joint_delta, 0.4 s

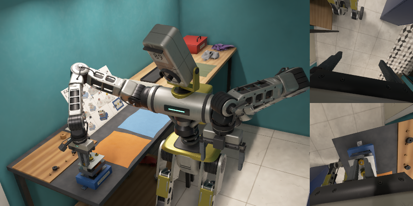R joints -29 116 16 120 -77 67 38, 356 -344 123, 0 0 -100, -1 -100 0, 17. L joints -16 134 36 107 134 -89 37, 364 270 335, 0 0 -100, 0 100 0, 110. Torso joints 428. Base. Camera 1119 473 970, -76 -44 -47, -46 88 -7

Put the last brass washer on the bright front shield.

R492501499500495492502497 B500500500
